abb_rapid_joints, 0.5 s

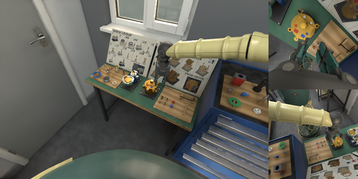R joints 106 7 63 90 107 66 57, 722 166 890, 1 0 -100, 32 -95 0, 32. Torso joints 625. Camera 120 36 1473, 60 31 -74, 46 -89 0
MoveAbsJ [106.2,7.3,63.4,90.3,106.8,66.3,57.3], vmax, fine, tool0;
g_MoveTo 31.9;
Set_torso [625.4];

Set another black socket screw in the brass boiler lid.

MoveAbsJ [107.1,15.2,59.9,104.3,101.2,62.4,54.7], vmax, fine, tool0;
